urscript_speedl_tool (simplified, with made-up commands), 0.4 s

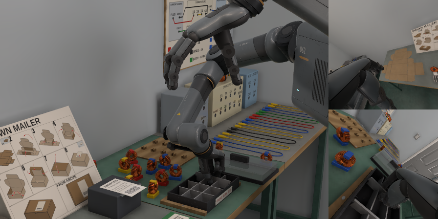R 164 656 1526, 16 99 1, 50 -9 86, 0, tips 17 39 122, 24 53 125, 6 53 123, -14 43 56. L 72 184 871, 0 100 0, 99 0 14, 96, tips 17 13 122, 29 -106 123, 6 -107 125, -18 -107 121. Base. Camera 687, 0 27 96, 100 -1 0

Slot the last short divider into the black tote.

right: speedl(in_tool([0.003, -0.001, 0.022, 0.00, 0.00, 0.00]), a=5)
right: rq_move(255)
right: set_thumb([0.000, 0.000, 0.000])
right: set_index([0.000, 0.000, 0.000])
right: set_middle([0.000, 0.000, 0.000])
right: set_ring([0.000, 0.000, 0.000])
left: speedl(in_tool([0.000, 0.000, 0.000, 0.00, 0.00, 0.00]), a=5)
left: rq_move(0)
left: set_thumb([0.000, 0.000, 0.000])
left: set_index([0.000, 0.000, 0.000])
left: set_middle([0.000, 0.000, 0.000])
left: set_ring([0.000, 0.000, 0.000])
set_base([0.000, 0.000, 0.000])
